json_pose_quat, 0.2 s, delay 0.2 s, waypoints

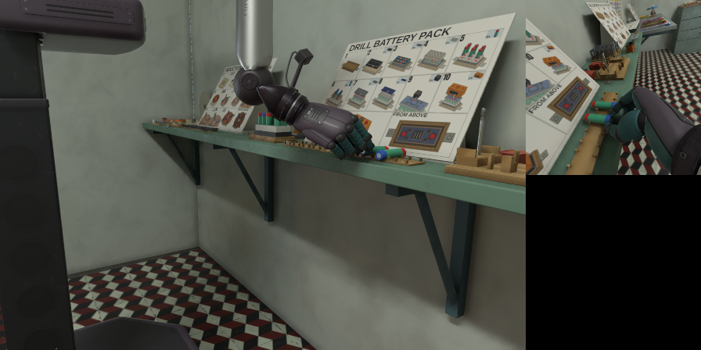R 454 -386 821, 76 -4 -64, -3 -100 2, 5, tips 15 32 124, 16 60 125, 6 44 66, -10 41 58, -21 40 53. Base. Camera -66 -871 907, 52 83 -19, 85 -53 0
{"arm": {"position": [0.454, -0.386, 0.821], "rotation": [0.017, 0.906, -0.010, 0.422], "gripper": 0.005, "thumb": [0.015, 0.032, 0.124], "index": [0.016, 0.060, 0.125], "middle": [0.006, 0.044, 0.066], "ring": [-0.010, 0.041, 0.058], "little": [-0.021, 0.040, 0.053]}, "base": [0.000, 0.000, 0.000]}

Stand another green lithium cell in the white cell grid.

{"arm": {"position": [0.464, -0.337, 0.870], "rotation": [-0.049, 0.944, 0.034, 0.324], "gripper": 0.000, "thumb": [0.017, 0.048, 0.119], "index": [0.018, 0.045, 0.120], "middle": [0.006, 0.045, 0.063], "ring": [-0.010, 0.041, 0.057], "little": [-0.021, 0.041, 0.052]}}
